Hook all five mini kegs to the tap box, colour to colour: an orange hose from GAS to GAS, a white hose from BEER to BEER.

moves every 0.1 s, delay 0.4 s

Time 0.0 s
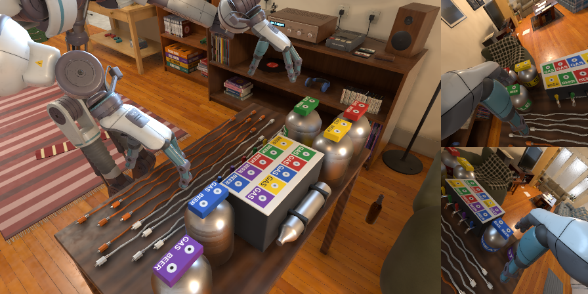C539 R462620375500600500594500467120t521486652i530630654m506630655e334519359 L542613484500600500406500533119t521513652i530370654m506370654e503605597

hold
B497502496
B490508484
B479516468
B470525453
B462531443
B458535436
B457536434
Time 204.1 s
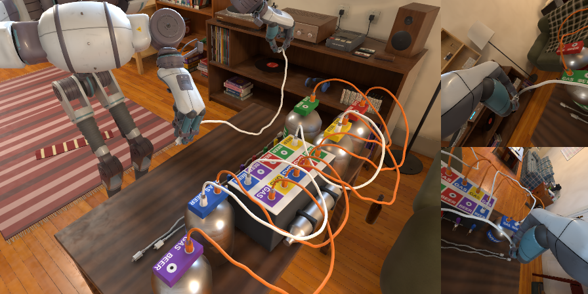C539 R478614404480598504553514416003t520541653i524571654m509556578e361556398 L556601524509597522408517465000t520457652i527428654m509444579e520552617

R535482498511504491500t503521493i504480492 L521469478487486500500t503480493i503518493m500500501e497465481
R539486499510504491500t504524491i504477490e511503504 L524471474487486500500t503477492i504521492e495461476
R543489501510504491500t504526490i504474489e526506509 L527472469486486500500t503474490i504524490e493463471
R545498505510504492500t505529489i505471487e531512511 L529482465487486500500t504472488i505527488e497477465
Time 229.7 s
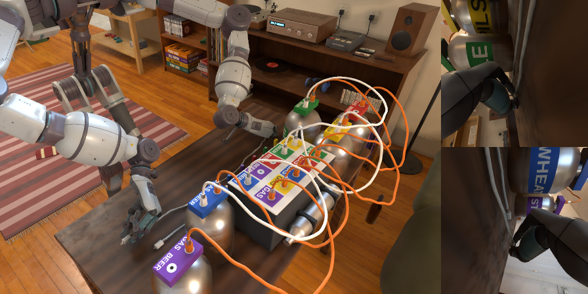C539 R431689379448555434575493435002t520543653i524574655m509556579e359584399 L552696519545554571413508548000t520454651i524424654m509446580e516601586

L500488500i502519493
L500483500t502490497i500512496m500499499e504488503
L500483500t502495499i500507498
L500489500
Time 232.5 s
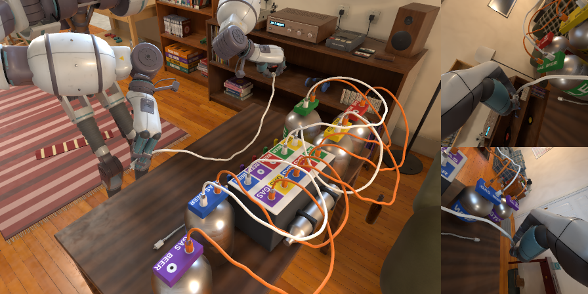C539 R447625397467593482531492405001t519544653i524574656m509557578e348562395 L549619509521585549407533483000t520455652i524426654m509444578e520541584

R528468496508511487500t505517494i503482494m500499501e511494502 L521463482486487495500t503485495i502515495e493482491
R531471495509511487500t505520492i503479492e515496503 L523465482486487495500t504482493i503519493e496491491
R534473495508512487500t505523491i504476491 L526466480486487495500t504478492i503522492e497495489
R538478496508512488500t506526490i505473489 L529468479486487495500t504475491i504525490e498499484
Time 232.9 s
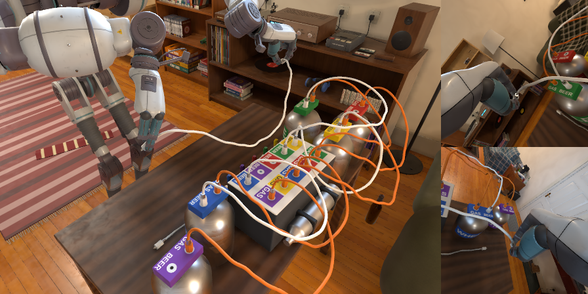C539 R456612397481598495516498401001t519544653i524574656m509557578e351558395 L555605503517591537414532461001t520456652i524426654m509444578e516527580

R542483497508511488500t506529488i505471487 L532471478487487495500t505473489i505528488m500500501e499505481
R546489499508511487500t507532486i506468485 L537473476487487495500t505471488i505529487
R549497503508511487500 L541477474486487495500t506472488i504529487
R550506507507510488500 L544484473487488495500
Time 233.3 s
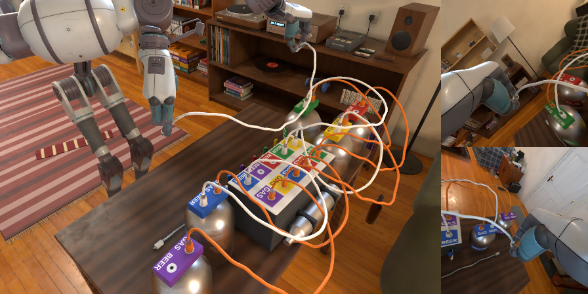C539 R471602395499600509500509400000t519544652i524573656m509556578e358557397 L566590494518596521425527439000t520455652i524426654m509444578e514524575

R549513511506509489500t509531487i504468486 L547493474489489495500e492511460
R547521516504507492500e534513513 L549506477492492496500e490517455
R543527520502505494500e534512515 L547518481494495497500t510473489e491524456
R540529523e532513516 L541532488496498497500
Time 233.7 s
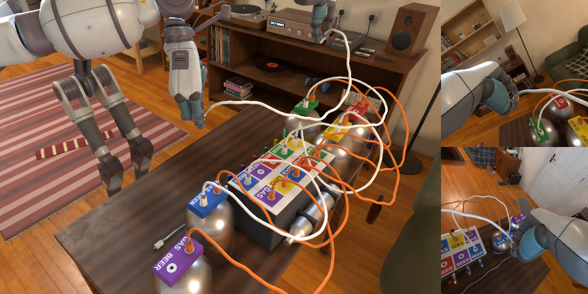C539 R492599396518597519487521403000t518545652i525573655m509556578e372560401 L582581482520598507440518422000t517454651i528426654m509444579e513528563

R536534526497500496500e528516515 L533543495496500495500
R532538529492500494500e523519513 L523553503493501493500
R528536530488500491500 L516553508489501490500t511472488
R522536530487500490500 L508551513487501489500
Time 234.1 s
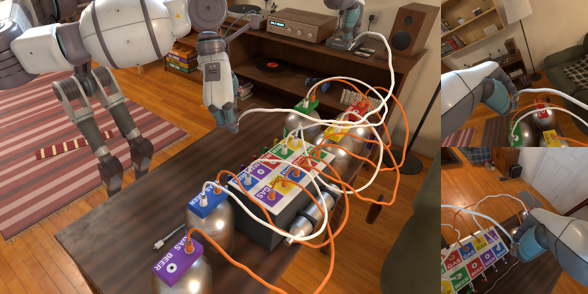C539 R510608403528594521482527405000t518545652i524574656m509556578e386565406 L601587474522598499448511415000t517454652i527426654m509444579e508537545

R517535527487500490500t510531487 L503549512486501490500e517515546
R513533522488500492500t510528489i505471488 L500544509487501492500
R511532517490500493500t509522492i503478491m500501499e510516509 L499541507490500494500t506471489i503530487
R508529512493500495500t507515495i502484495e508514508 L500534504493500495500t505474490i502527489
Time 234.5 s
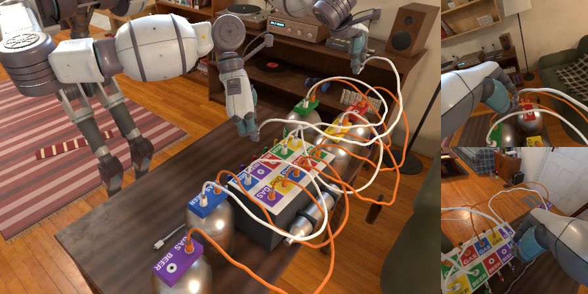C539 R523624414537593509484515403000t518545652i524574656m509556578e395574411 L609608475533594487449506414000t519454652i527426654m509444579e514548554

R506523509495500496500i502485495e505512506 L500527502495500496500t504480493i502521492m500500499
R504517506497500497500t504515495e504510505 L500519501497501498500t504487496i502515495m500500498
R502513505t502515496m500499501 L499515502498501499500i502514496m500500499
R501506502 L500507501
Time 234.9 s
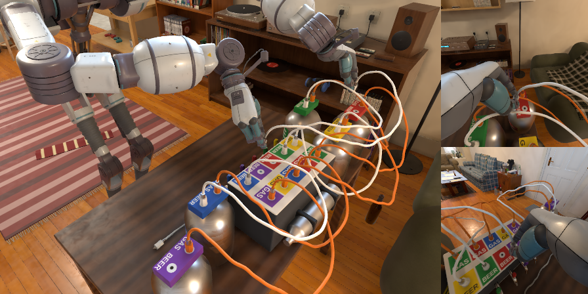C539 R528637421545589495485503401000t522545653i524574656m509556578e399581415 L609625478542587474449498414000t518455652i524426654m509444579e518554566

Lt504486496
L500500500
hold
hold
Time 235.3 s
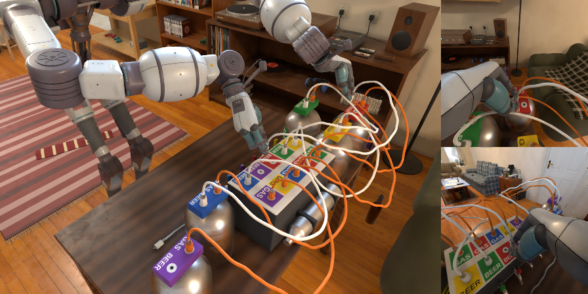C539 R530642423547588493485500401000t523544653i524575656m509556578e400584417 L609631478543585470449496414001t519456652i524426655m509444577e519557568

hold
hold
Rt501515495i503483495 L500499501
hold
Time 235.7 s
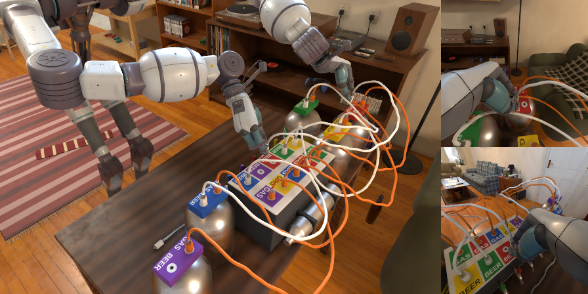C539 R530642423547588493485500401000t523544653i524575656m509556578e400584417 L609631478543585470448496414001t519456653i524426655m509444577e519557568

hold
hold
hold
R507502501496500497500t502517494i503481493 L506503492498499498500t504484495i503517494m500500501
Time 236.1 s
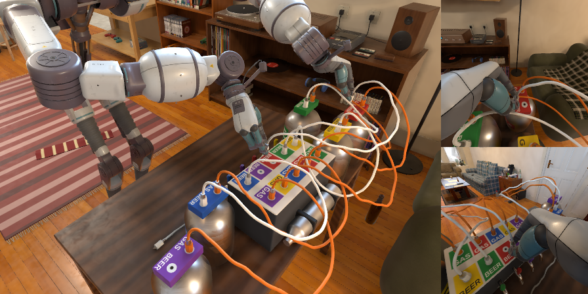C539 R530642423547588493485500401000t522544653i524575656m509556578e400584417 L609631479543585470449496414001t519456653i524426655m509444577e519557568

R514504502493500495500t501518493i503479492 L511505485497499496500t504482494i503518493
R515508502493500495500t502521492i504477491 L512508484497500495500t504480493i503521492
R512507500495500495500i503479492 L510508489498500496500t505475491i504524490
R506507498t503520493i503480493 L506507495t505472489i505528488
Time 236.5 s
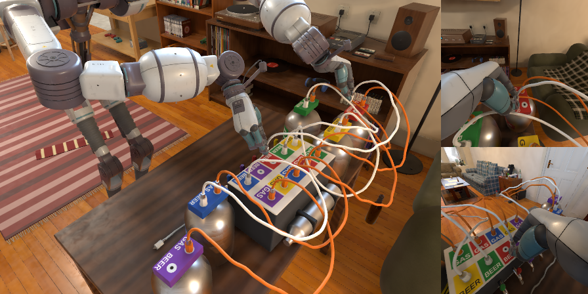C539 R531642423549587491485499401000t522545653i524575656m509556578e401584417 L610631478544584470449496414001t519456653i524426655m509444578e519557567

R502505497 L503505499t505478492i504522491
R500503497 Lt504482494i502518493
L500502501
hold
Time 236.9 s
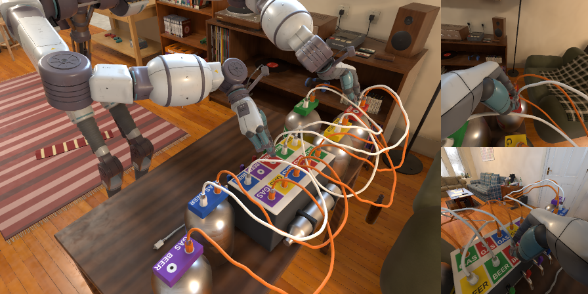C539 R536645423554583485485492401000t520544653i524574655m509556578e404587420 L615634473548581468449496414000t519455652i525427655m509444578e518561561

hold
hold
hold
R500501499 L500501500
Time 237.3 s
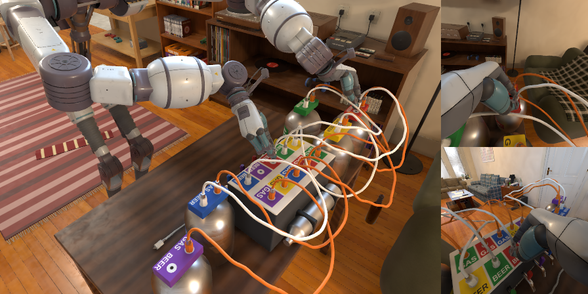C539 R536646422554583485484492402000t520544653i524574656m509556578e404587420 L615635473548581468449496414000t518455652i524426655m509444578e517562561

R500503499 L501503500
R500505498 L502505500
R500505498e501499500 L502505500
R501505498 L502505501
R501505499 L501505501t505480494i503521493e500500498
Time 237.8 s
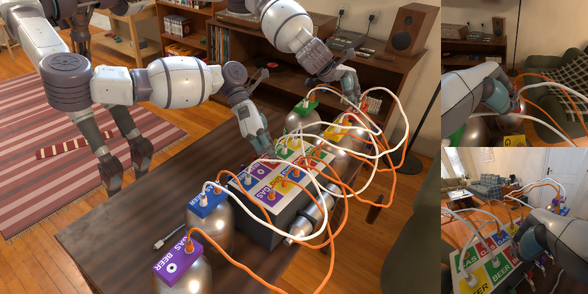C539 R536646422554583485484492402000t520544653i524574656m509556578e404588420 L615635473548581468449496414000t518455652i524426655m509444578e517563561

R501507499500500501500t503521492i503478492 L501507500t505476492i504524491e499500497
R501508499t504525491i505474490 L502508499t506472489i505528488
R501508499t504529488i506470487 L502509499t506468487i506532486
R501508499t504532486i505466485 Lt507464484i506535483
